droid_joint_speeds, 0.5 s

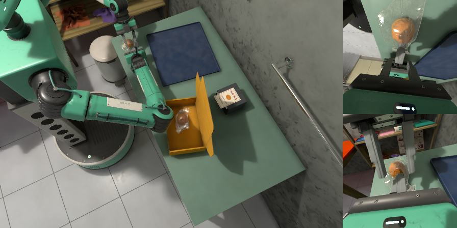R joints 65 26 -106 105 -125 6 5, 450 125 19, 6 91 -41, 100 -6 0, 0. L joints 46 51 -63 122 81 -66 -33, 449 110 73, -3 -56 -83, 100 -6 0, 42. Torso joints 616. Base. Camera 305 -747 1187, 15 33 -93, 91 -41 0

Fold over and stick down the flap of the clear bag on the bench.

[0.00, 0.00, 0.00, 0.00, 0.00, 0.00, 0.00, 1.00, -0.08, -0.09, -0.05, -0.08, -0.10, 0.09, -0.03, 0.62, 0.000, 0.000, 0.000, 0.000]
